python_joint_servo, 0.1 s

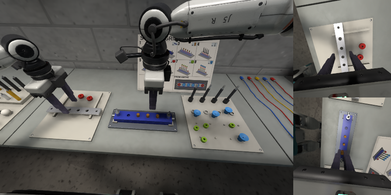R joints 114 12 -103 95 -66 82 -11, 407 -3 127, -1 -1 -100, 100 -1 -1, 12. L joints 84 70 -80 104 89 -95 -57, 436 377 58, 0 0 -100, 100 0 0, 60. Torso joints 334. Base. Head 3 47. Camera 149 5 445, 68 4 -74, 6 -100 0
right.servo_j([1.998, 0.216, -1.795, 1.662, -1.157, 1.429, -0.194])
right.gripper.move(0.012)
left.servo_j([1.466, 1.217, -1.391, 1.807, 1.551, -1.657, -0.987])
left.gripper.move(0.060)
torso.move(0.334)
base.move(0.000, 0.000, 0.000)
head.move(0.059, 0.826)

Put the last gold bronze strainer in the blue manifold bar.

right.servo_j([1.957, 0.058, -1.787, 1.520, -1.170, 1.415, -0.173])
right.gripper.move(0.000)
left.servo_j([1.466, 1.218, -1.390, 1.807, 1.553, -1.657, -0.988])
